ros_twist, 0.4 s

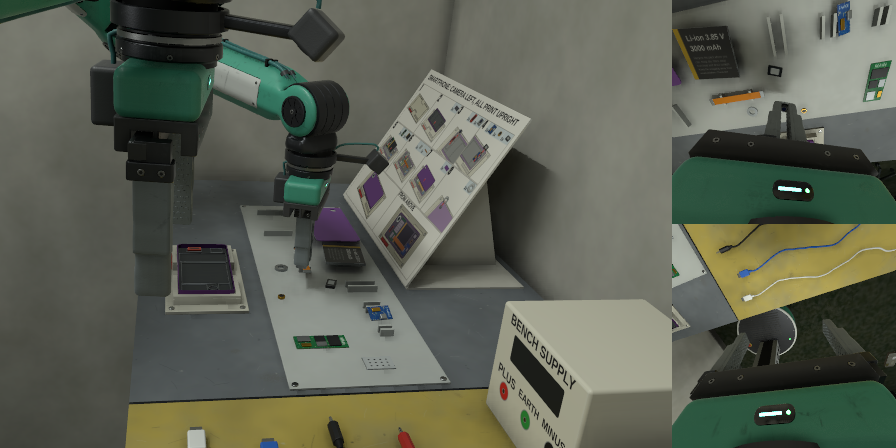R 436 -245 262, 0 0 -100, 0 -100 0, 110. L 564 233 52, 1 0 -100, -21 -98 0, 9. Base. Camera 496 -703 451, 11 93 -35, 99 -8 10

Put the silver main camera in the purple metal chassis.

right_twist: {linear: {x: 0.000, y: 0.001, z: 0.000}, angular: {x: 0.00, y: 0.00, z: 0.00}}
right_gripper: {position: 0.110}
left_twist: {linear: {x: -0.188, y: 0.127, z: 0.002}, angular: {x: -0.02, y: 0.01, z: 0.53}}
left_gripper: {position: 0.009}
cmd_vel: {linear: {x: 0.000, y: 0.000}, angular: {z: 0.000}}
